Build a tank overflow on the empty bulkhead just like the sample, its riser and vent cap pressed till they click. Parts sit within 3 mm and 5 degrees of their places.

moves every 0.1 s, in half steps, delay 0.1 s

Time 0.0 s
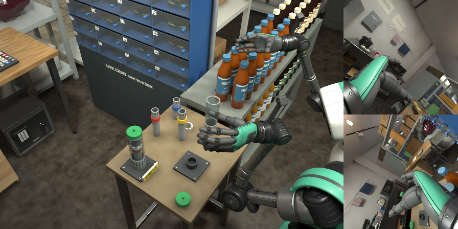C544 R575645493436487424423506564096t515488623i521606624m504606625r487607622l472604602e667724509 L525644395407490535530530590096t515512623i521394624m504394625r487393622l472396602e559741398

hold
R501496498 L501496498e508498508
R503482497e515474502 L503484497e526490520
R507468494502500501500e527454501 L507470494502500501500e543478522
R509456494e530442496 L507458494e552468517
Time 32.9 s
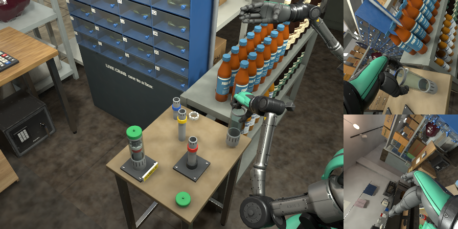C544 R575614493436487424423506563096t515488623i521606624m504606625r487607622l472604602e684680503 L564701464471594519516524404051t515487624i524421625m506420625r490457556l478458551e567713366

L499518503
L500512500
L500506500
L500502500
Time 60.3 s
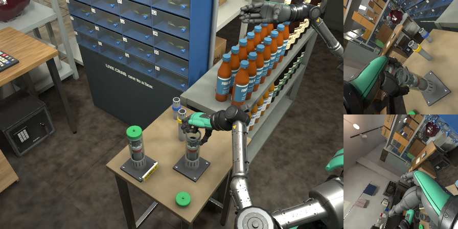C544 R575614493436487424423506563096t515488623i521606624m504606625r487607622l472604602e684680503 L519701435470595497570520432055t515489624i524420626m507418625r490457556l478459551e550676335

Lt500508500i500491500m500492500r500501504l500500502
Lt500507500i500491500l500501503
Lr500502507l501502506
Lt500501500
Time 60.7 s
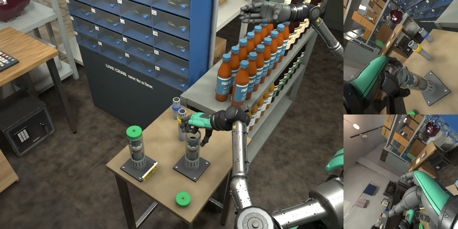C544 R575614493436487424423506563096t515488623i521606624m504606625r487607622l472604602e684680503 L519701435470595497570520432070t515496624i524411625m507411625r490458559l478459553e550677335

Lr500500503l500500503
Lr500500502l500500502
Lr500500502l500500502
hold
Lr500500502
L502486499t500502500i500499500m500498500r500501501
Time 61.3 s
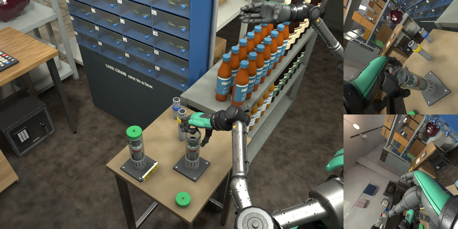C544 R575614493436487424423506563096t515488623i521606624m504606625r487607622l472604602e684680503 L519701435470595498570520432071t515497624i524410625m507410625r490459565l478461559e550676335

L501458497
L494450477497502499500i500499500
L481466441495504498500
L473490412493504498500
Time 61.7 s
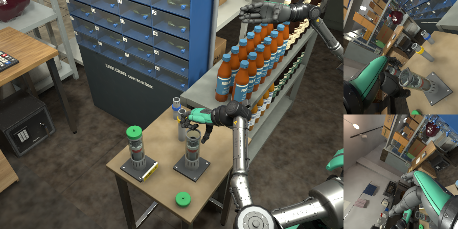C544 R575614493436487424423506563096t515488623i521606624m504606625r487607622l472604602e684680503 L519694433470595497570520431074t515498624i524409625m507408625r490460566l478460559e550674334

L471508398491504499500
L472528402489504498500
L473552412489506498500
L480576431490506497500
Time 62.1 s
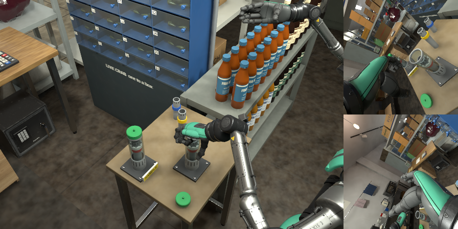C544 R575614492436487424423506563096t515488623i521606624m504606625r487607622l472604602e684680503 L513695413471595492568515428075t515498624i524409625m507408625r490460566l478460559e557667316

L485594450490504497500
L489602463490504497500
L492602471491504499500
L494590477493504498500
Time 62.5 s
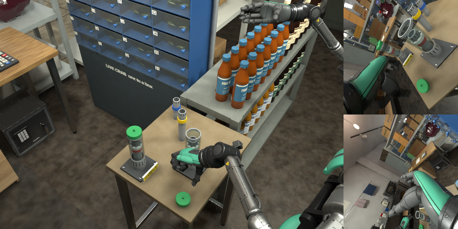C544 R575614493436487424423506563096t515488623i521606624m504606625r487607622l472604602e684680503 L509716400473595486565507424075t515498624i524409625m507408625r490460566l478460559e563663307

L496570482496504499500
L498548488496502499500
L500528494
L499514498
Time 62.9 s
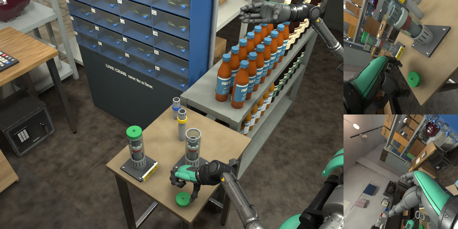C544 R575614493436487424423506563096t515488623i521606624m504606625r487607622l472604602e684680503 L509729396473595482563504423075t515498624i524409625m507408625r490460566l478460559e563664307

L499506498
L499504498
hold
hold
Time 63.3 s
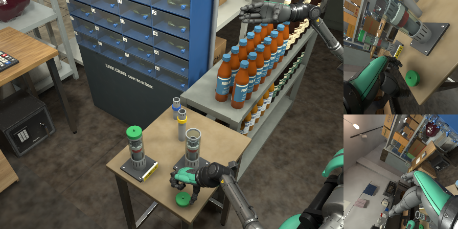C544 R575614493436487424423506563096t515488623i521606624m504606625r487607622l472604602e684680503 L508731396473595482563504423075t515498624i524409625m507408625r490460566l478460559e563665307

hold
L504518499
L506534498503500501500
L504540499
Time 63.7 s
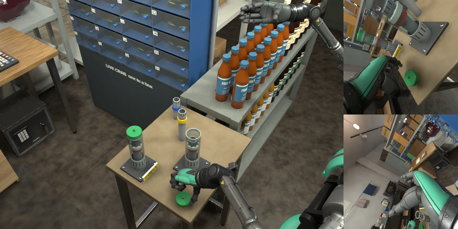C544 R575614493436487424423506563096t515488623i521606624m504606625r487607622l472604602e684680503 L509733396473595482563504423075t515498624i524409625m507408625r490460566l478460559e563665307

L500536500
L500528500
L500518500
L502512499
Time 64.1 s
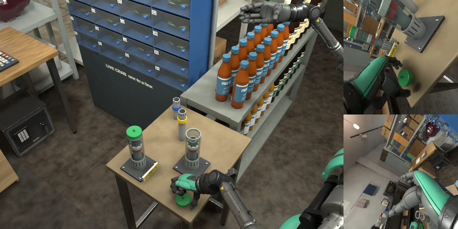C544 R575614493436487424423506563096t515488623i521606624m504606625r487607622l472604602e684680503 L509740396472595483563505423075t515498624i524409625m507408625r490460566l478460559e562667308

hold
L500504500
L500502500
Lt500495500i500506500m500505500
hold
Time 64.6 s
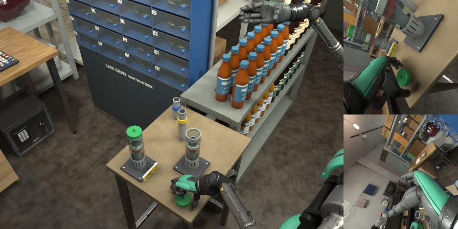C544 R575614493436487424423506563096t515488623i521606624m504606625r487607622l472604602e684680503 L509741396472595483563505423075t515498624i524409625m507408625r490460566l478460559e562668308

Lm500505500
Lt500496500i500505500m500505500
Lt500496500i500505500m500505500
Lt500496500i500505500m500505500
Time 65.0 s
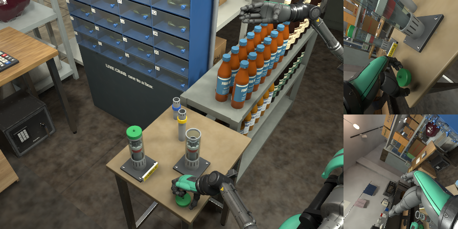C544 R575614493436487424423506563096t515488623i521606624m504606625r487607622l472604602e684680503 L509741396472595483563505423063t515493624i524415625m507414625r490460566l478460559e562667308

Lt500496500i500505500m500505500
Lt500496500i500505500m500505500
Lt500496500i500505500m500505500
Lt500501500i500505500m500505500
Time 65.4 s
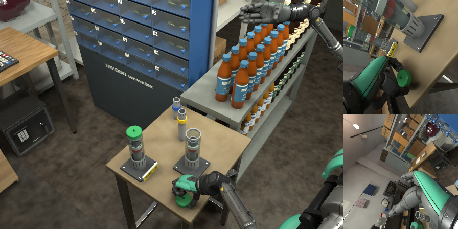C544 R575614493436487424423506563096t515488623i521606624m504606625r487607622l472604602e684680503 L509741396472595483563505423053t515489624i524421625m507420625r490460566l478460559e562667308

Lt500496500i500501500m500501500
Lt500490499i499502499m500502499r500499498l501500499
Lt501485499i499503500m500503499r500500497l501500497
Lt501487499
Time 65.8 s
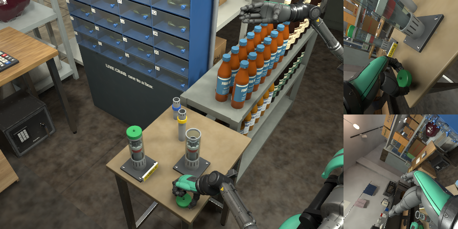C544 R575614493436487424423506563096t515488623i521606624m504606625r487607622l472604602e684680503 L509741396472595483563505423051t515489624i524423625m507422625r490460565l479460559e562667308

Lt501488499i500507500m500507499r500500497
Lr500500497l500500498
Li499508499l500500498
Lt500488499i499507499r500500497l500499498
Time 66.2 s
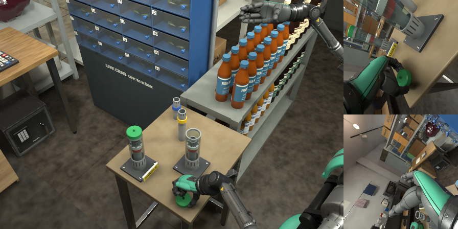C544 R575614493436487424423506563096t515488623i521606624m504606625r487607622l472604602e684680503 L509741396472595483563505423049t515487624i524423626m507422626r490460561l479460555e562667308

hold
L500486500r500499497l500499498
L500458500
L500428500
L500404500r500499498l500499498
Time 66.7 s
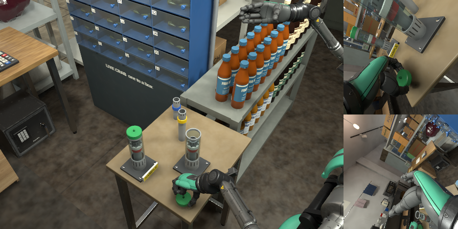C544 R575614493436487424423506563096t515488623i521606624m504606625r487607622l472604602e684680503 L509737396473595483563505423049t515487625i524423626m507422626r490459558l479459553e563666308

L500392500
L500388500498498501500
L499390504r499498499
L503392514
